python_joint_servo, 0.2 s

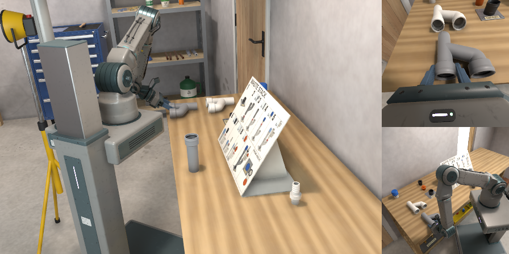R joints -8 60 24 119 79 -73 171, 514 56 24, 46 -65 -60, -81 -58 1, 48. Torso joints 549. Camera -944 -936 693, 78 48 -41, 49 -87 -7
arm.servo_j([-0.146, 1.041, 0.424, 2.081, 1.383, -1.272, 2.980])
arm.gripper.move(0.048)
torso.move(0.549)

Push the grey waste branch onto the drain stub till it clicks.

arm.servo_j([-0.119, 0.983, 0.456, 2.109, 1.405, -1.279, 2.943])
arm.gripper.move(0.038)
